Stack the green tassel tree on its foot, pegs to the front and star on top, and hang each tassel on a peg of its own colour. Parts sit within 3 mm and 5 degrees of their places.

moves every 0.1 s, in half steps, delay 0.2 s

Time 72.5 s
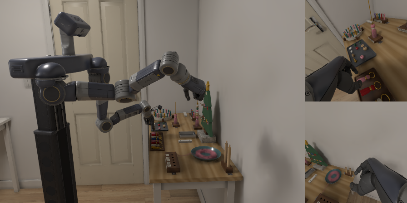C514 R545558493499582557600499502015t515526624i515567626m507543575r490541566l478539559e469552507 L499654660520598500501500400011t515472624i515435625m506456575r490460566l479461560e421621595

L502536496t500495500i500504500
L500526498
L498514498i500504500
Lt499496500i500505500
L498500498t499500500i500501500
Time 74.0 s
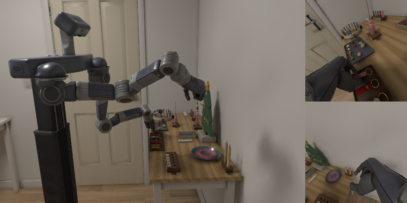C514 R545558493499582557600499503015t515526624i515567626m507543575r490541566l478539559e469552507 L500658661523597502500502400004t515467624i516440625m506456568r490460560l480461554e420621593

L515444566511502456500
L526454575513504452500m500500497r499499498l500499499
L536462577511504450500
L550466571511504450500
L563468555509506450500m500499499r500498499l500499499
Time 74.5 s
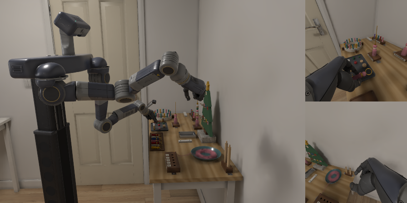C514 R545558493499582557600499503015t515526624i515567626m507543575r490541566l478539559e469552507 L508641680562578510501512401004t515467624i516440625m506456564r490459557l479460552e420621595

L573468532507506450500
L580468508505506450500
L586468486503506452500
L585470468501506456500
L581472454499506460500
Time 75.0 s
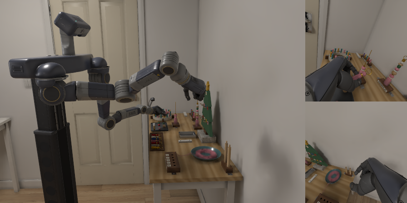C514 R545558493499582557600499503015t515526624i515567626m507543575r490541566l478539559e469552507 L527632688589545510502517401004t515467624i516440625m506455563r490458556l478459551e426620605

L575472446499506464500
L571474438497506466500
L569474432493504468500
L568474428493502470500
L566476427493502472500
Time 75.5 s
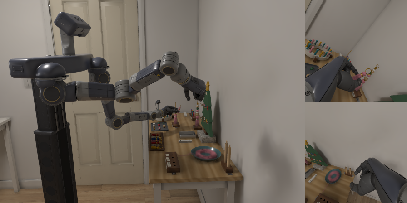C514 R545558493499582557600499502015t515526624i515567626m507543575r490541566l478539559e469552507 L550623675599510504502515401004t515467624i516440625m506455563r490457556l478459551e440618598

L564474425491502474500
L562474425489502476500
L560478429490502478500
L553482439490500482500
L537486455492500490500
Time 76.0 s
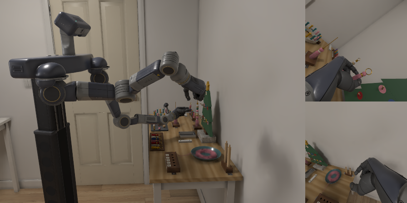C514 R545558493499582557600499502015t515526624i515567626m507543575r490541566l478539559e469552507 L569616654599485502503505400004t515467624i516440625m506455563r490457556l478459551e454614591

L521490472496500494500
hold
hold
hold
hold
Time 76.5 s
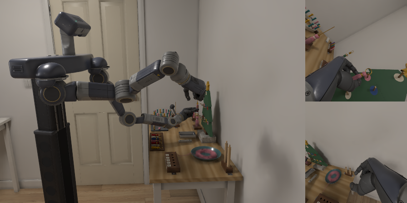C514 R545558493499582557600499502015t515526624i515567626m507543575r490541566l478539559e469552507 L576613646597478504504500400004t515467624i516440625m506455563r490457556l478459551e459611589

hold
hold
L498496498
hold
L498496500
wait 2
L506498498500506500500
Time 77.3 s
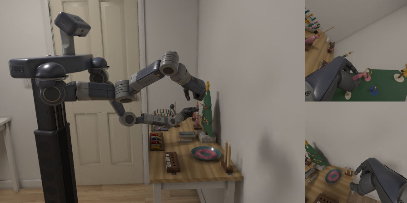C514 R545558493499582557600499502015t515526624i515567626m507543575r490541566l478539559e469552507 L577613646597478504504500400004t515467624i516440625m506455563r490457556l478459551e459611589

L514500500500510500500
L518504502500508500500
L520508502500506500500
L518510500
L514510498
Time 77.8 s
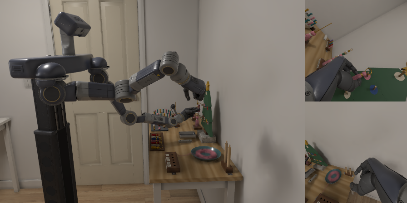C514 R545558493499582557600499502015t515526624i515567626m507543575r490541566l478539559e469552507 L580614646597478498498500400004t515467624i516440625m506455563r490457556l478459551e462609594

L510508498
L506504498
hold
hold
L496498498
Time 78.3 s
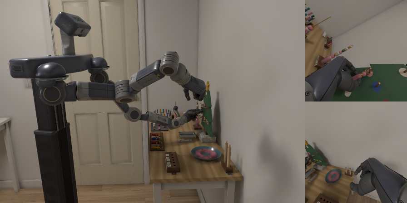C514 R545558493499582557600499502015t515526624i515567626m507543575r490541566l478539559e469552507 L584617646597478497497500400004t515467624i516440625m506455563r490457556l478459551e467606596

hold
hold
L498500500
L500502502t501493498i501506499
L498502502t500498499i500502499
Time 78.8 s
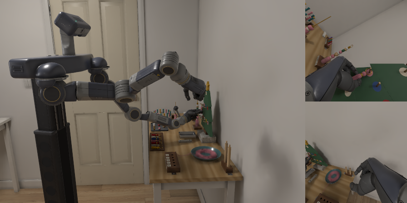C514 R545558493499582557600499502015t515526624i515567626m507543575r490541566l478539559e469552507 L584617646597478497497500400004t515467624i516440625m506455563r490457556l478459551e467605596

Lt500501500i500499500
Lt500502500i500498500
Lt500503500i500497500
Lt500504500i500496500
Lt499504500i499496500m500502503r500500503l500500503
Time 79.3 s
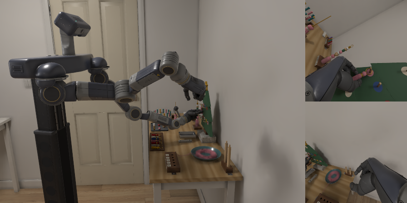C514 R545558493499582557600499502015t515526624i515567626m507543575r490541566l478539559e469552507 L585618647598478497497500400008t516469624i516437625m506455563r490457556l478459551e467605597

Lm500501503r500501504l500501503
Lt500502500m500501508r500502507l501502506
Lt500501500m500500507r500501504l500501503
Lr500499503l500500503
Lm500499503r500500502l500500502
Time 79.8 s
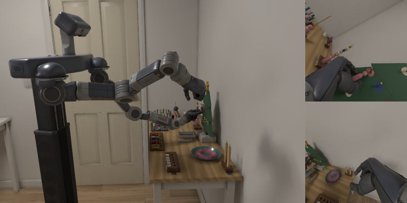C514 R545558493499582557600499503015t515526624i515567626m507543575r490541566l478539559e469552507 L585618647598478497497500400013t515473624i515433625m506457568r490459562l479460556e467605597

Lm500500502
Lm500500502r500500502l500500502
Lr500500502
Lr500501501l501500501
Lr500501501
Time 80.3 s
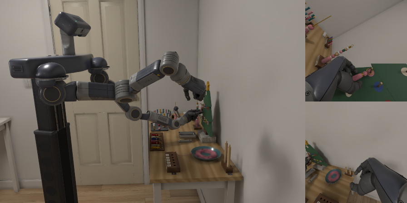C514 R545558493499582557600499503015t515526624i515567626m507543575r490541566l478539559e469552507 L585618647598478497497500400014t515473624i515433625m506457573r490459565l478460559e467605597

hold
hold
hold
L488498498
L476498499
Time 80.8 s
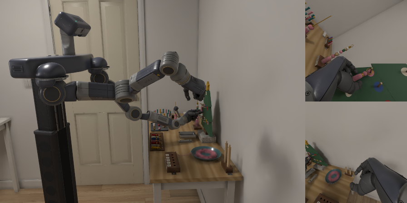C514 R545558493499582557600499502015t515526624i515567626m507543575r490541566l478539559e469552507 L585618647597478497497500400014t515473624i515433625m506457574r490460566l479460559e467605597

L458496499
L444496497500500504500t500499500i500501500
L432500498500500516500t500495499i501505499r500500499l500500499
L426500500501500526500t500499500i500501500r499500500l500501500
L438500501501500526500t500496499i500504499r500500499
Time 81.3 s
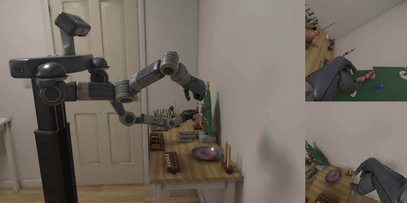C514 R545558493499582557600499503015t515526624i515567626m507543575r490541566l478539559e469552507 L571619647599487497497500400010t515471624i515435625m506457574r490460566l479460559e453614591

L458498501501500524500t500501501i500499501r500500501
L466500501502500522500
L466498499502500522500
L466498501502498522500t500501500
L462502501503498524500
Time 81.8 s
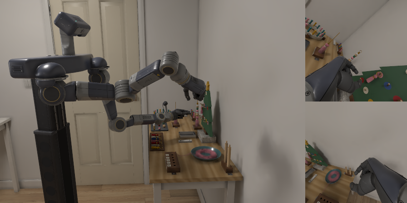C514 R546558493499582557600499502015t515526624i515567626m507543575r490541566l478539559e469552507 L560620647600508497497500400011t515471625i516434626m506457574r490460566l479461559e445617578

L458508503501500528500
L460510501499500530500
L454512503501498536500e545456441
L442514505501498546500e551446445
L436516505499498552500e559436451
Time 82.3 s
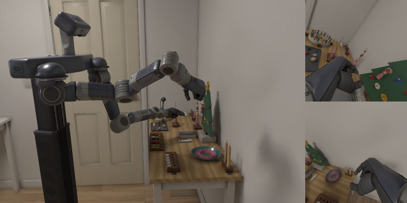C514 R545558493499582557600499502015t515526624i515567626m507543575r490541566l478539559e469552507 L550624648594535498498500400011t515472624i516434626m506457574r490460566l479461559e453608560

L438518503499498554500e559434463
L438518505501500554500e555438475
L440518507501500554500e552442485
L442520507501498554500
L442522507501498554500
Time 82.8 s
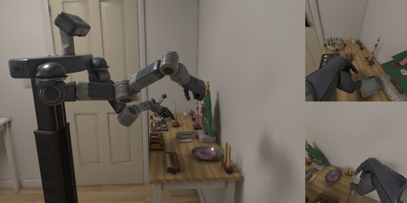C514 R545558493499582557600499502015t515526624i515567626m507543575r490541566l478539559e469552507 L531631649565576499499499400011t515472624i516434626m506457574r490460566l479461559e467592551

L442524507501500554500
L444528505501500554500
L444532505501500554500
L444536505499500554500
L448542505499500552500
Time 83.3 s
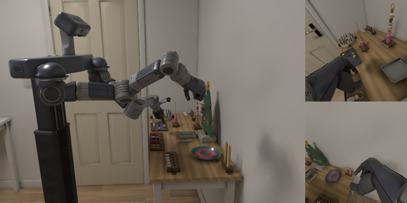C514 R545558493499582557600499502015t515526624i515567626m507543575r490541566l478539559e469552507 L513641650514599499500499400011t515472624i516434626m506457574r490460566l479461559e474585552

L454546503501500550500
L464542503501500540500e501518524
L478532502501500528500
L488518500500500516500
hold
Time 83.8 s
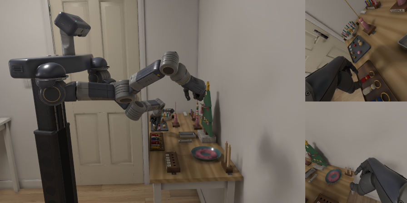C514 R545558493499582557600499502015t515526624i515567626m507543575r490541566l478539559e469552507 L502652651476597499501499400011t515472624i516434626m506457574r490460566l479461559e475589558

hold
L496500500
L494510500502500500500
L492522498
L492532498
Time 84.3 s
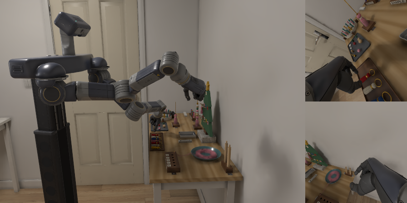C514 R545558493499582557600499502015t515526624i515567626m507543575r490541566l478539559e469552507 L502653651475597499501500400011t515472624i516434626m506457574r490460566l479461559e474590558

L492536498t500495500i500506500
L492530500i500507500
L496520498t500495500i500507500
L496510498t500495500i501507500
Lt501497499i501505498r500500499
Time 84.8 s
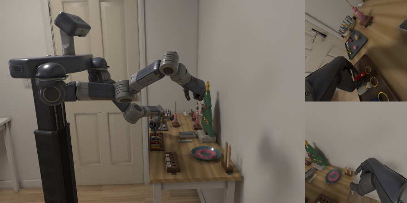C514 R545558493499582557600499503015t515526624i515567626m507543575r490541566l478539559e469552507 L500662651475597500501500400005t515468625i515440626m506457574r490460566l479461559e471594560

Lt501493498i501509497m500500499r500500498l500499499
Lt502489496i502512495m500500497r500500497l501500497
Li502511496r500500497l501500497
Lt501490497m500500497r500500497l501500497
L498500498m500500497r500500497l501500497
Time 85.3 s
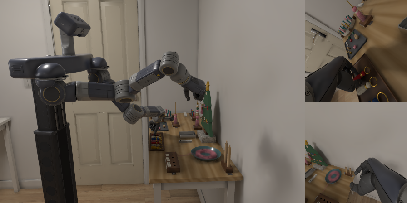C514 R545558493499582557600499502015t515526624i515567626m507543575r490541566l478539559e469552507 L500662651475597500501500400004t515468624i516442626m507456571r490460564l479461557e471595560

L498490498500500498500e506492496
L500476498500500496500m500500497r500500497l500500498e508486492
L508452500502500488500e510478484
L518430502502500478500t501489497i501510497m500500497r500499497l500499498
L530416501499500466500
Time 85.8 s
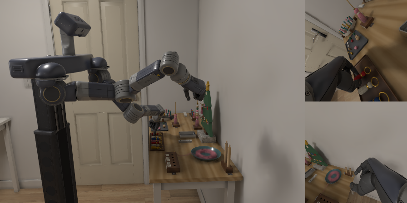C514 R546558493499582557600499503015t515526624i515567626m507543575r490541566l478539559e469552507 L502655651482598500501501400004t515468624i516442626m507456567r490460559l479461553e472592557

L542412501499500454500m500500497
L554416503501500448500m500500497r499499498l500499499
L558422505501498448500e516466488
L560426505501498446500e514470492
L562430505501500446500m500499499r500498499l500499499
